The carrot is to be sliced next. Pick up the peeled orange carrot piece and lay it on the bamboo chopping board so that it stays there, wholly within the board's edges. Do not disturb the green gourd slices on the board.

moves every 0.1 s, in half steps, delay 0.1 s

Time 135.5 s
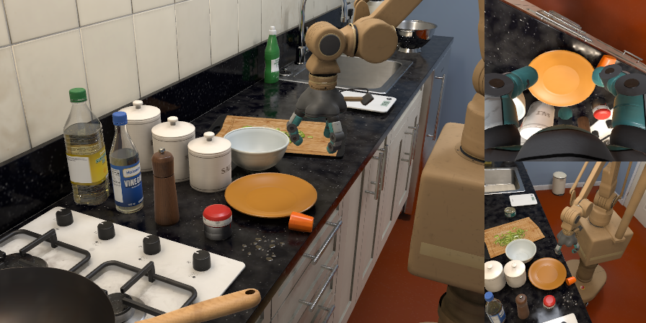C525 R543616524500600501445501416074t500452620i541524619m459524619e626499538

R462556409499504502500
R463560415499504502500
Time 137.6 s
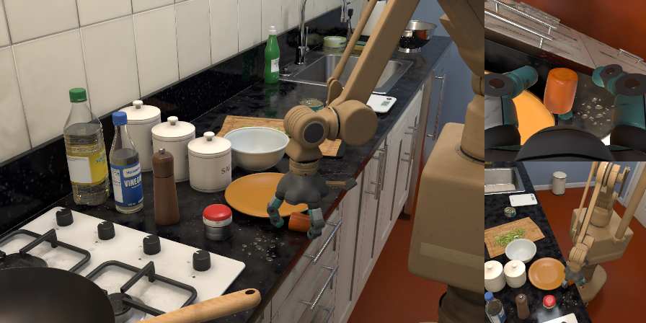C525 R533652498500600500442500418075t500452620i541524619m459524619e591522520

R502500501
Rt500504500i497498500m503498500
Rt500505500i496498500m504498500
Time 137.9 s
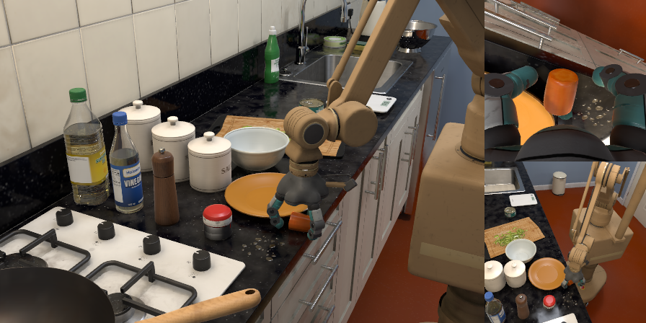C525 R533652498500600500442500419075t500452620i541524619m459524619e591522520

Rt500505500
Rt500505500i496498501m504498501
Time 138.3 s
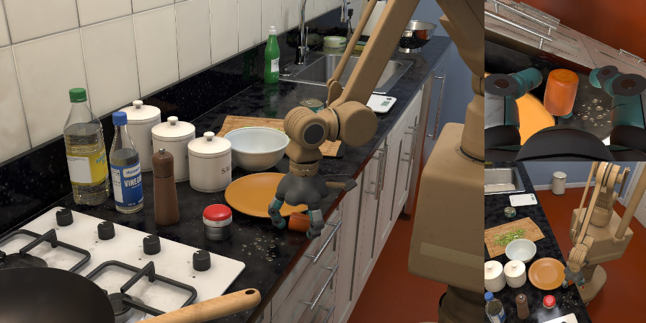C525 R533652498500600500442500419065t500458620i537522620m463522620e591522520

Rt500505500i496497500m504497500
Rt500505500i496498500m504498500
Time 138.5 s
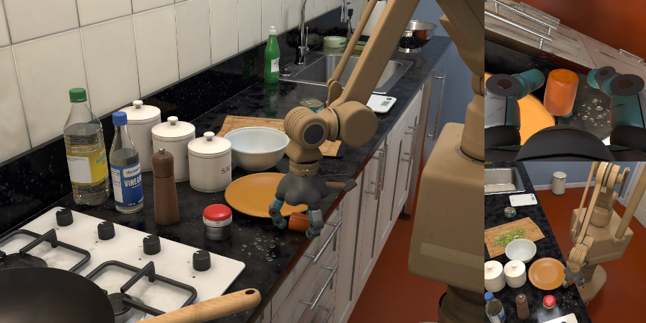C525 R533652498500600500442500419060t500461620i535520619m465520619e591522520

Rt500505500i496498500m504498500
Rt500505500i496498500m504498500
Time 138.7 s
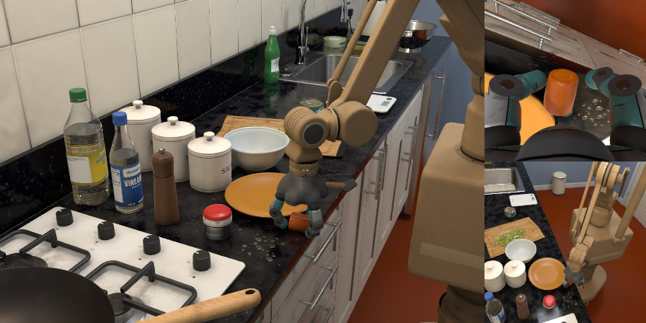C525 R533652498500600500442500419054t500464620i533519620m467519620e591522520

Rt500505500i496498500m504498500
Rt500505500i496498500m504498500
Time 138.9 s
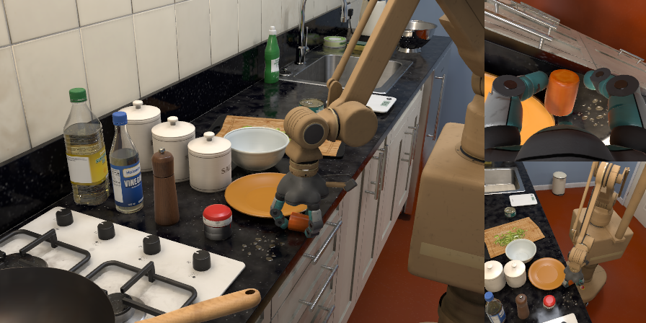C525 R533652498500600500442500419049t500467620i531518620m469518620e591522520

Rt500502500i496498500m504497500
Rt500499500i496497500m500500499
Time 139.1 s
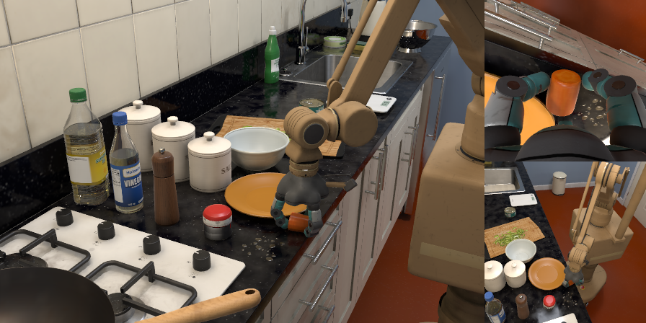C525 R533652498500600500442500419045t500469620i529517620m470517620e591522520

Ri496497500m499500500
Ri495497500
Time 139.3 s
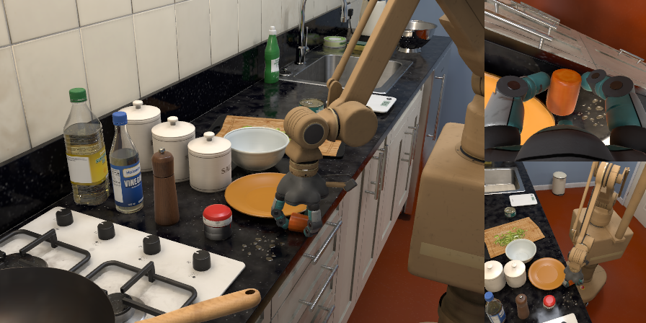C525 R533652498500600500442500419044t500468620i528516620m471517620e591522520

Rt500502499i499499499m502499499
Rt500506498i496498497m506497498
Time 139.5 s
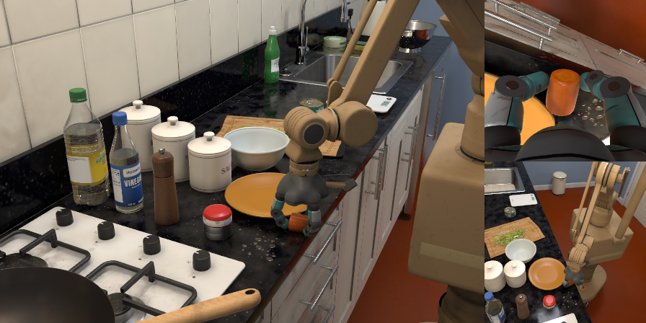C525 R533652498500600500442500419044t500467620i526515620m470517620e591522520

Rt500508497i493496495m509495496
Rt500509497i491495495m510494496
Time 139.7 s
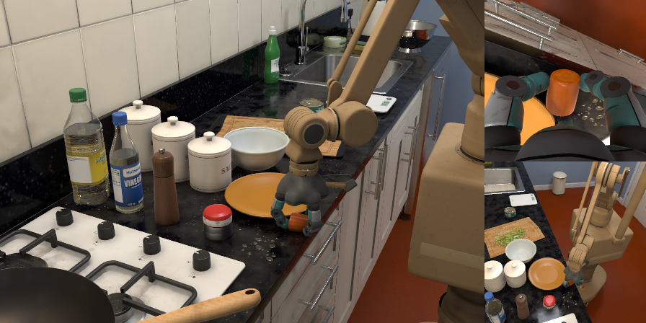C525 R533652498500600500442500419042t500469620i526515619m471517619e591522520

hold
Rt500507497
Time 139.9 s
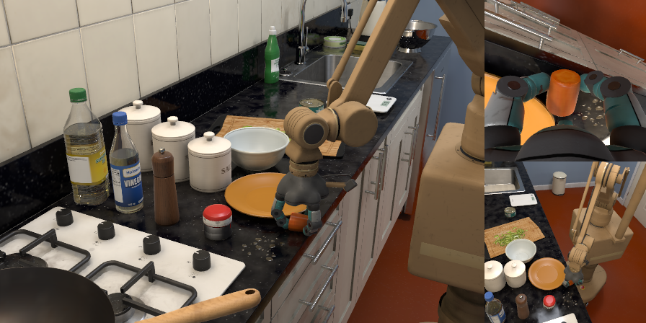C525 R533652498500600500442500419041t500469620i525514619m472516619e591522520

hold
hold
R500484500
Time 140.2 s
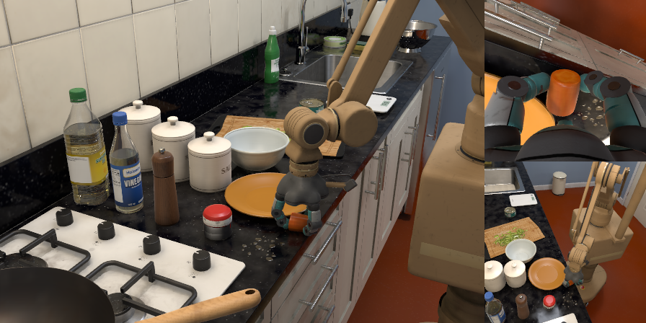C525 R533652498500600500442500419040t500470620i525514619m472516619e591522520

R500466500
R503440506
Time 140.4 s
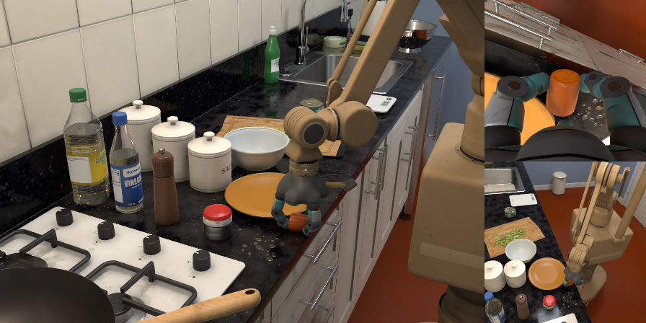C525 R533651498500600500442500419040t500470620i525514619m472516619e592521520

R505422516
R511424545
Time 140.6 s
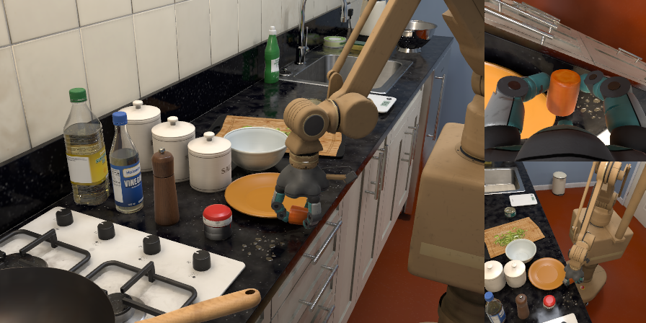C525 R533646499500600500442500418040t500470620i525514619m472516619e595518521

R518440574
R522466600
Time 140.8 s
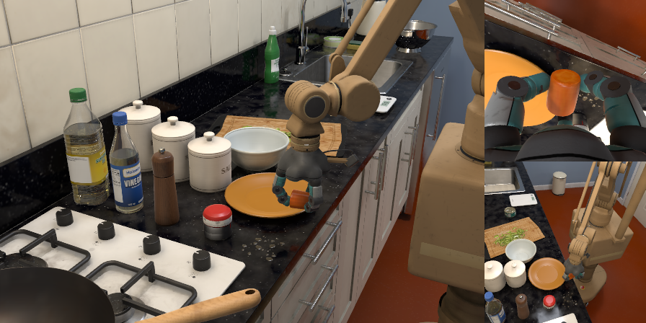C525 R534637502500600500442500418040t500470620i525514619m472516619e601513525

R524488608
R525498611
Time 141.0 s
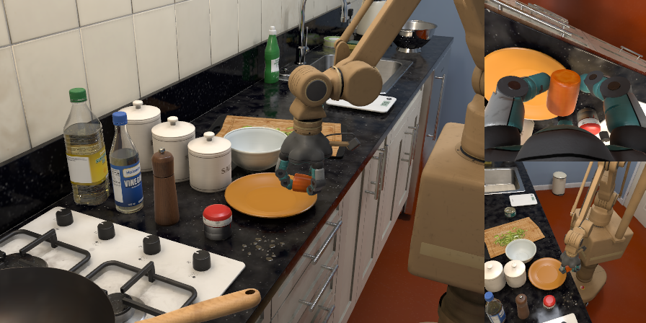C525 R536633512500600500442500418040t500470620i525514619m472516619e605509530

R526500612
R525500613
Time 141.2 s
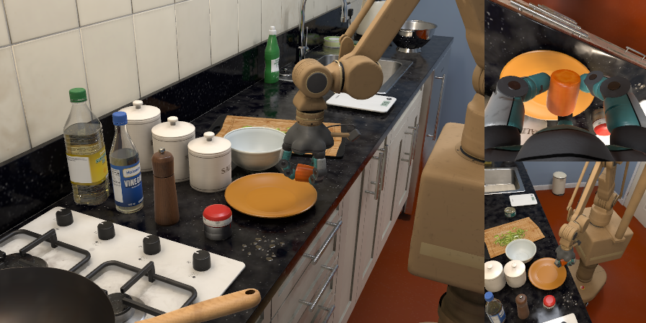C525 R539633526500600499442499418040t500470620i525514619m472516619e608507537

R524500612
R524500612
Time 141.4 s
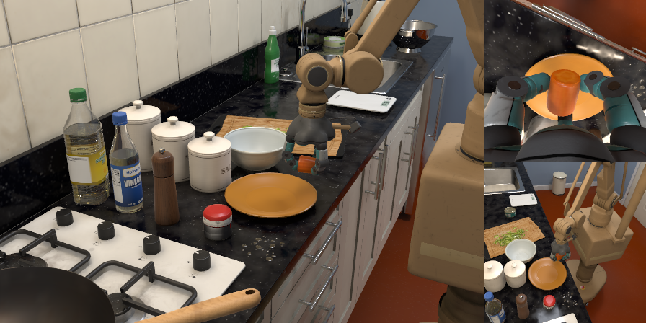C525 R541633538500600499442499418040t500470620i525514619m472516619e609506541

R525500611
R526500612i493496496m509496495
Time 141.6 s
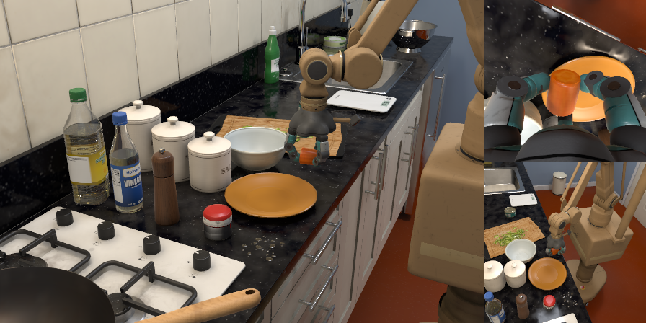C525 R544633549500600499442499418040t500470620i525514619m472516619e610505546

R525500611
R524498612
